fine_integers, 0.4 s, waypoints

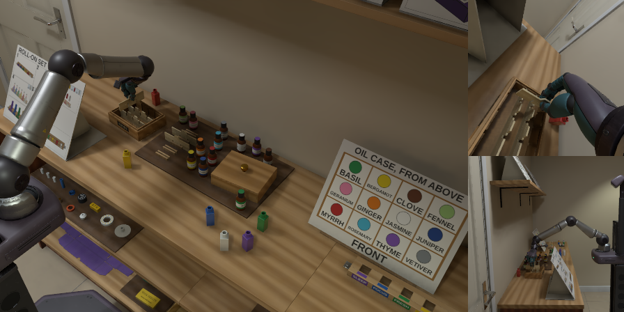R 696 202 103, 12 5 -99, 16 98 7, 0, tips 15 39 124, 24 53 125, 6 55 125, -11 43 56, -22 42 51. Base. Camera -330 -1042 1207, 60 43 -67, 59 -80 2
69647,20211,10322,2490,30138,971,0,1474,3934,12408,2353,5313,12537,621,5467,12507,-1054,4308,5600,-2213,4157,5119,0,0,0

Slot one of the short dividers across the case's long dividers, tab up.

68766,20338,10127,2364,30144,1148,39,1696,5032,12078,2223,4682,12315,580,4990,12272,-1076,4338,5587,-2144,4075,5187,3,15,0
